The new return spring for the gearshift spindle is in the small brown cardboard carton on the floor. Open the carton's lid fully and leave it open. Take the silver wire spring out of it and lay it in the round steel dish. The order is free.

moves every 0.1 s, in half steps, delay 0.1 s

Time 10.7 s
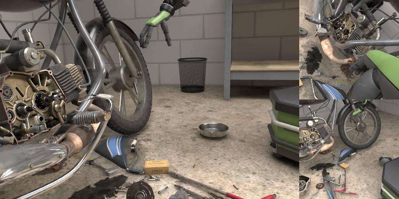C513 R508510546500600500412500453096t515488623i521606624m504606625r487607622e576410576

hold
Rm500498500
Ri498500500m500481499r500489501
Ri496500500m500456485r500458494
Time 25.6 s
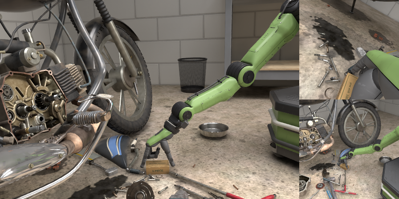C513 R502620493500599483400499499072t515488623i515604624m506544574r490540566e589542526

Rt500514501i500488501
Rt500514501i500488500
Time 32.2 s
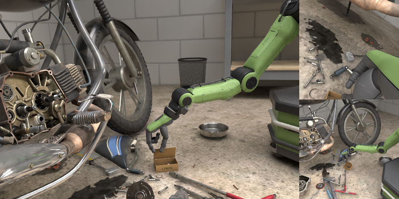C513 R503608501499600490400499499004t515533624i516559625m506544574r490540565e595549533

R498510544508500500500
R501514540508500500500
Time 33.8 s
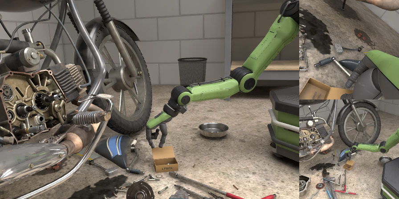C513 R502609513499600498400499499007t515531625i516562626m506544575r490540566e596551540

R500494500
R500484500e498484500
R500474500e498470500
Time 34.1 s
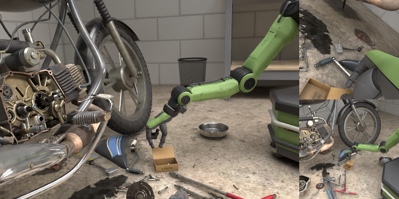C513 R502608512499600498400499499007t515531625i516562626m506544575r490540566e596550540

R500472500e498466498
R500484500
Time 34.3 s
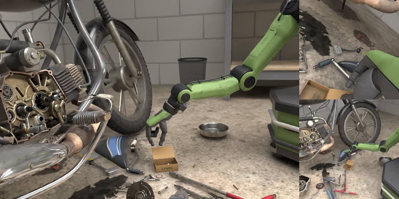C513 R502605512499600498400499499007t515531625i516562626m506544575r490540566e596548540

hold
R500500500
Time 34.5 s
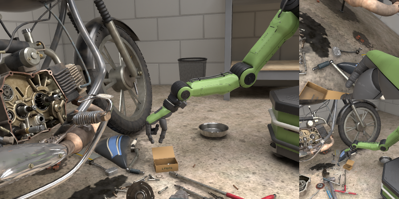C513 R502603513499600498400499499007t515531625i516562626m506544575r490540566e596545540

hold
hold
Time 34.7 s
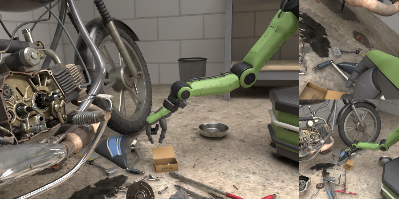C513 R502603512499600498400499499007t515531625i516562626m506544575r490540566e596546540

R516508489506486502500t500504500i500496500
R531516477510476504500t500506500i500494500
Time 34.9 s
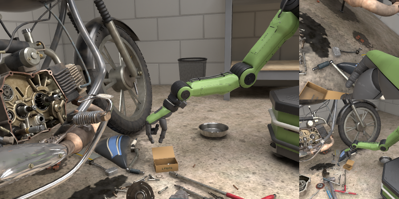C513 R502603512499600498400499498007t515531625i516562626m506544575r490540566e596546540

R543530470504480504500t500506500i501494500
R545536470496492502500t500506500i501493500
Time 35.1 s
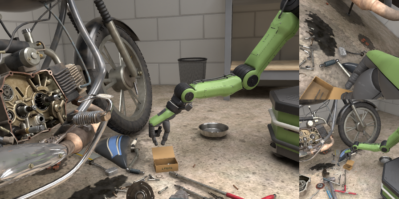C513 R507606509497600502401497487000t515536625i516557626m506544574r490540566e601549540

R543546470492498496500t500505500i501494500
R533548475494500494500t500505500
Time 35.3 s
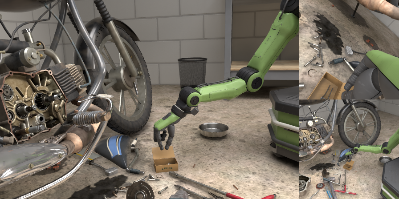C513 R512611506498600499401498486000t515539625i517554626m506544574r490540566e604551539

R521548483496500496500t500504499i501494499
R512546492496500500500t500509497i501490497m500500498r500500498
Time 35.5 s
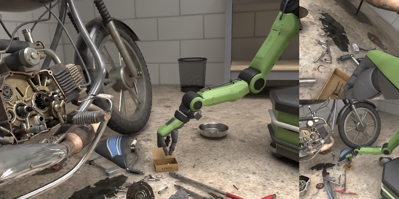C513 R514615504500600498401499486000t515540625i517553626m506544574r490540566e605552538

R504540496496500504500t500508497m500500497r500500497
R502532500496500504500t500505498i500495498m500500497
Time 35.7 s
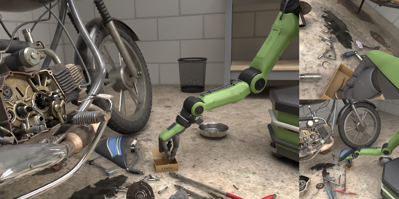C513 R515620504499600496401498486000t515540625i517550625m506544573r490540565e605552537

R500520500t500504499i500498499m500500497r500500497
R500512500t500503499i500501500m500500499r500500499
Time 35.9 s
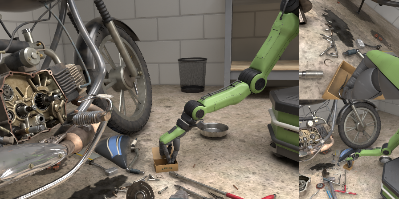C513 R515623504498600495401497486000t515539625i517549625m506544571r490540563e605552536

R496504496m500500501r500500501
R496504496498500500500t500503499i500502501m500500502r500500503
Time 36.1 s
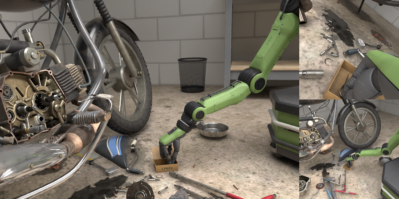C513 R515623504498600495401497486000t514538625i517550625m506544571r490540562e605551536

R494504494t500504499i500501500
R494502494t501508498i501497499m500500501
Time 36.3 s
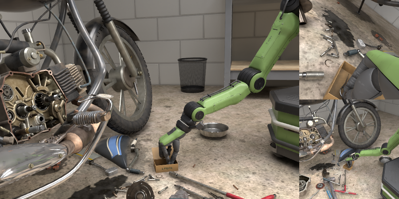C513 R514623503497600494401497487000t514539625i517551626m506544572r490540565e604551535

R496500496t502517494i502487494m500500497r500500497
R498494500t501506498i500498499
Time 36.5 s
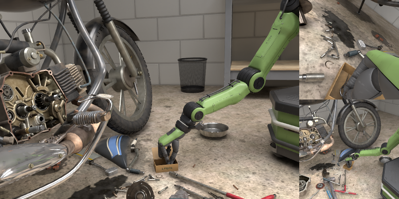C513 R514623502498600494401497487000t514540625i517549625m506544572r490540565e603550535

R500476502t501502500i500503501m500500499r500500498
R500460502502500500500m500500502r500500502
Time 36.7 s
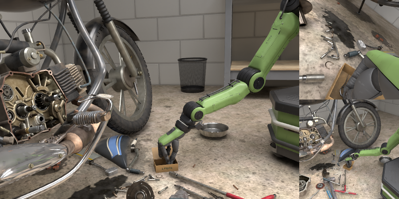C513 R514621502498600494401497487000t514540625i517552626m506544570r490540562e603551535

R500466500t501505498i501496498m500500501r500500501
Rt501508497i501493497m500500499r500501500
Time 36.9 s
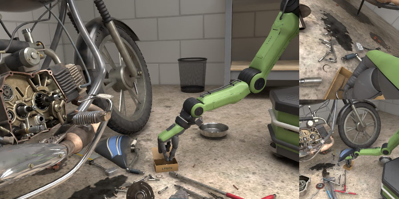C513 R513617502497600495401497487000t514541625i517553626m506544571r490540564e605551536

Rt501507497m500500497r500500497
Rt501504499i501496499m500500497r500500497
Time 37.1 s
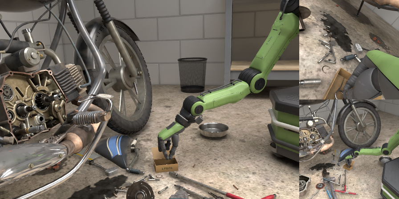C513 R514617502498600495401497487000t514542624i517552625m506544570r490541563e605551537

Rt501504499r500501498
Ri501496499r500501499
